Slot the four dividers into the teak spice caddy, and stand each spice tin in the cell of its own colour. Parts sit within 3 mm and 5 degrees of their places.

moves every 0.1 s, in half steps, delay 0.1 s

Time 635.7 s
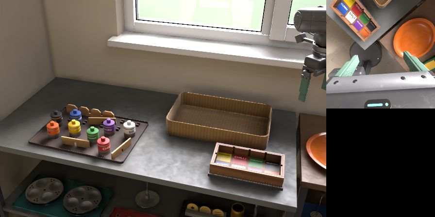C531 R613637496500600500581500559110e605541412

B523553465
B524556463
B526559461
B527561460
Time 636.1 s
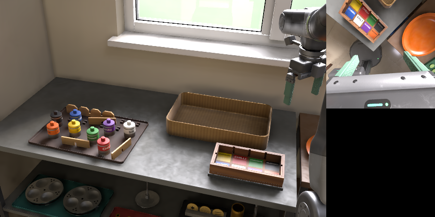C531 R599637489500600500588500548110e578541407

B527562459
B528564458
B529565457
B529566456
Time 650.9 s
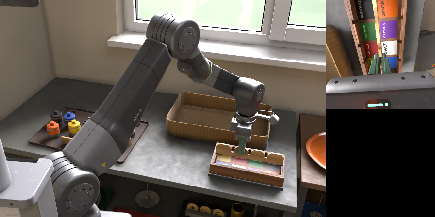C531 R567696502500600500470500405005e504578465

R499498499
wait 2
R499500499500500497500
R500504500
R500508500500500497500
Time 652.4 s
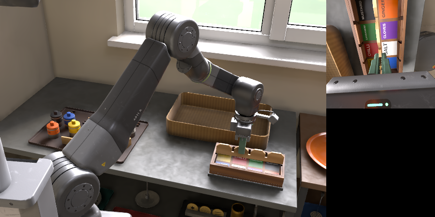C531 R567696502502600500470501405005e504578466

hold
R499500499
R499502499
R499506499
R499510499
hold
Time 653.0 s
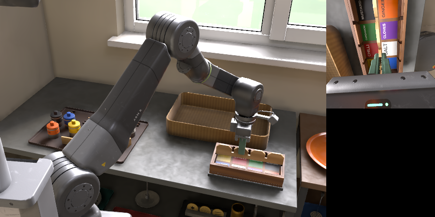C531 R567697502502600500470501405005e504579466

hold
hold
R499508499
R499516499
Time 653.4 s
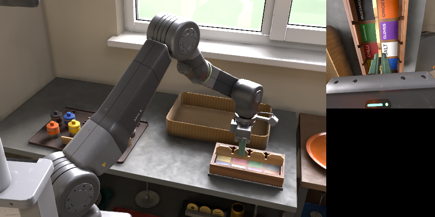C531 R567698502503600500470501405005e505579466

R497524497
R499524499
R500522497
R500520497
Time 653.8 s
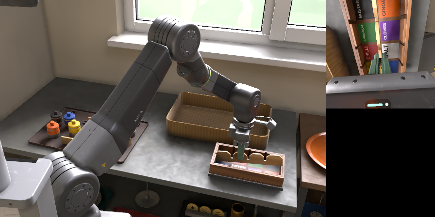C531 R567702502503600500470500405005e506582468

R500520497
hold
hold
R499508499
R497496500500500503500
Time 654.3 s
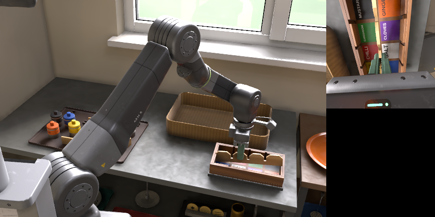C531 R567702502503600500470501405005e506582468

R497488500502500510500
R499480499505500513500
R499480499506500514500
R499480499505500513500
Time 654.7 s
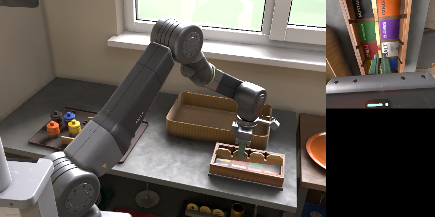C531 R567700502495600502470500405005e507582467

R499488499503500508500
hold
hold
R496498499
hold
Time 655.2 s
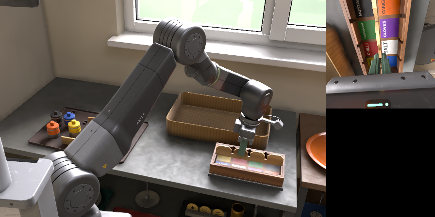C531 R567698502490599503470500405005e508582465

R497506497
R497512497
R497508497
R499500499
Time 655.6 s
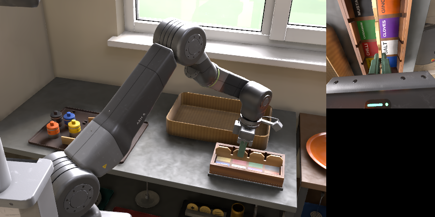C531 R566700502490599503470500405005e509583466

R499498499
hold
R499500499
R499508499
R499518499
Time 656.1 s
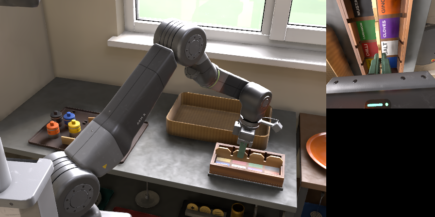C531 R566700502490599503470500405005e509583466

R499520499
R499518499
R499510499
hold
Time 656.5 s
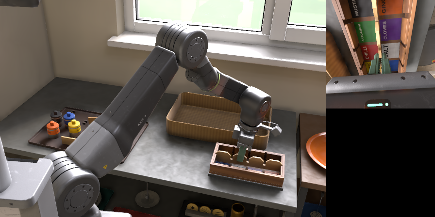C531 R566705502490599503470500405005e510586467

hold
R499498499500500500519
hold
hold
hold
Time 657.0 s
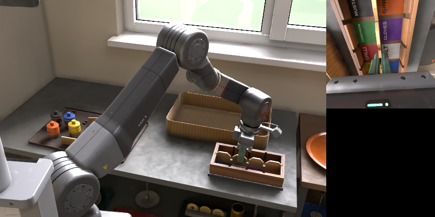C531 R567705502490599503470500405005e510586467

hold
hold
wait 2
R499480499
R496458499
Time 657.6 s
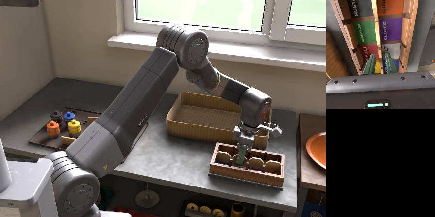C531 R567705502490599503470500405024e510586467

R477440503501492499500
R456434508501482499500
R432448516501474499500
R414468520501470499500
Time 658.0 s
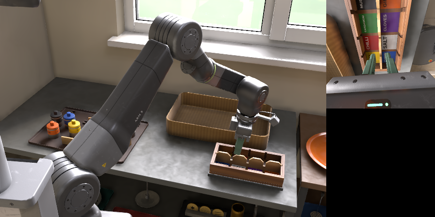C531 R560692504490599503479501402024e501575465

R406484523501468499500
R403492523501468499500
R403496523501466499500
R404496522503464497500
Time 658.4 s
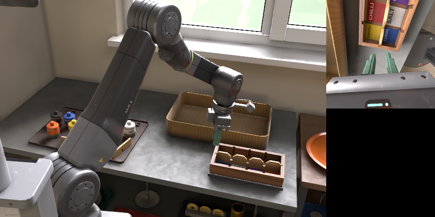C531 R542689509491600502500502400024e492569466

R404498522503464497500
R403498523501462499500
R404498525501462499500
R404500522503464497500
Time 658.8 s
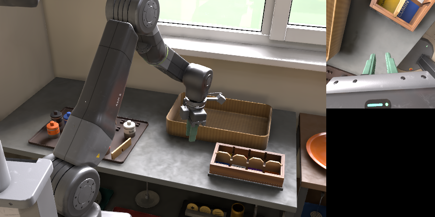C531 R521689514493600501528503404024e479564468

R404498522501464496500
R404498522501462496500
R406500523501464499500
R406498523501466499500
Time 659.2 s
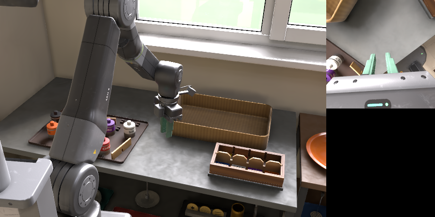C531 R500689520496600500555502416024e466561470

R406500523501466496500
R406502523501468496500
R407506522500470497500
R414510520501474499500
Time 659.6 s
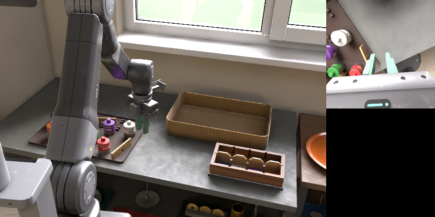C531 R476690526499600500576501435024e451560473

R437518514501482499500
R461520509500488500500
R483512503
R497504500
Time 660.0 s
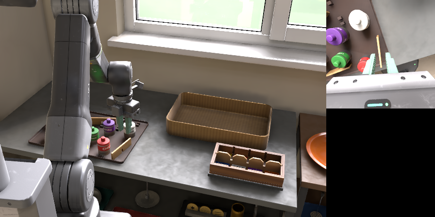C531 R465693530500600500584500446024e446562476

hold
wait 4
R501498499
hold
hold
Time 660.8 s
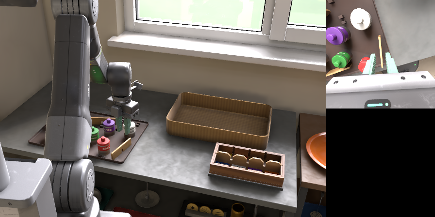C531 R464694530500600500584500446024e446562476

R500500497
hold
R500508497
R500524500
R500542500
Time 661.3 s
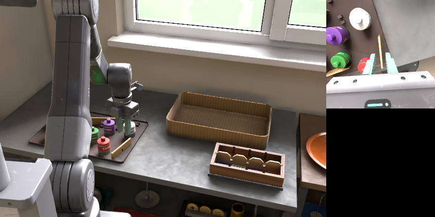C531 R464697530500600500584500446024e446564478

R500556500
R499558499
R499546499
R500528497
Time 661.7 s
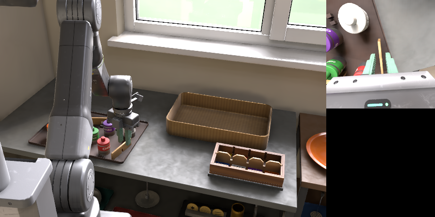C531 R464708530500600500584500446024e446569484

hold
hold
R501498499501500499476
hold
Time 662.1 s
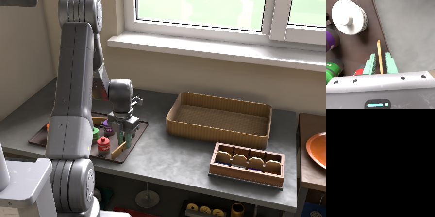C531 R464710530500600500584500446024e446571486

R499498499
hold
hold
hold
hold
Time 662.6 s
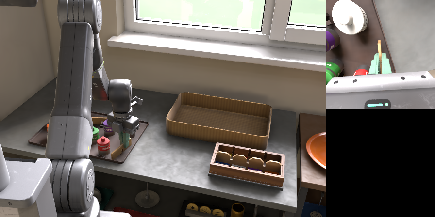C531 R464710530500600500584500446005e446571486

hold
R500480497
R500458497
R500432497
R504414498
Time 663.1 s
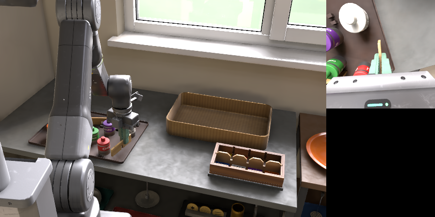C531 R464704530500600500584500446005e446568483

R527414492500498500500
R555426486499496501500
R580452480499496501500
R597476477500496500500
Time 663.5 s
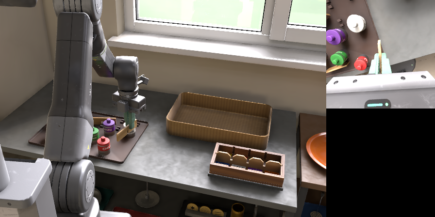C531 R473686528500600500585501447005e449559472

R604490475499494499500
R605494474500494497500
R605498474501494499500
R605498474500494500500
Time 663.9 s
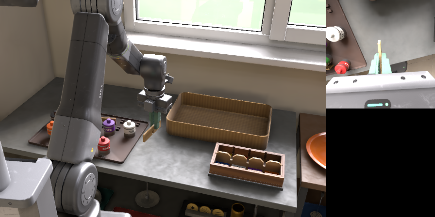C531 R496684522500600500587500451005e460558469

R605498474499492499500
R604498475500492497500
R603500474501494499500
R603500474500494500500
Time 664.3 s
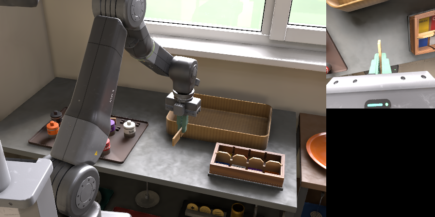C531 R522684516500600500590500457005e476562467

R603498474500494500500
R604498475500494497500
R604498475500492497500
R604498475500492500500
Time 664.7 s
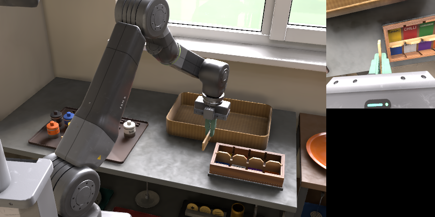C531 R543685511500600500592500461005e486566466

R603500474500494500500
R603500474501494499500
R603504474500494497500
R601510475499494499500
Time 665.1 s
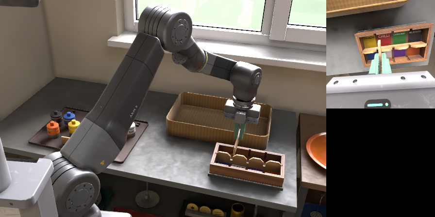C531 R567685505500600500594501466005e500573464

R594522477500494500500
R582532478501496499500
R552538486
R522536494
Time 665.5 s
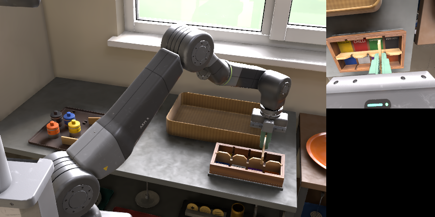C531 R586691500499600500595501469005e513586464

R506522497
hold
R496498499500498500500
hold
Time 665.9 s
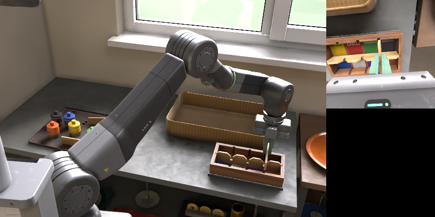C531 R588695500500600500595500470005e516590464

hold
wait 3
R496498499
hold
hold
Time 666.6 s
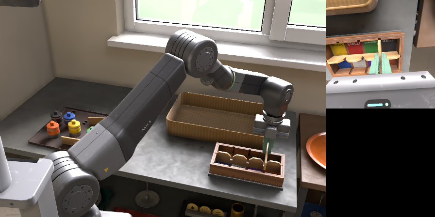C531 R588695500500600500595500470005e516590464

hold
R499492501510500498500
R499488501518500495500
R499490499513500495500
hold
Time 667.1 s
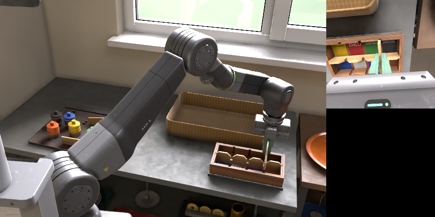C531 R588694500502600508595501470005e515586462

hold
hold
R497508497492500503500
R498516496485500505500
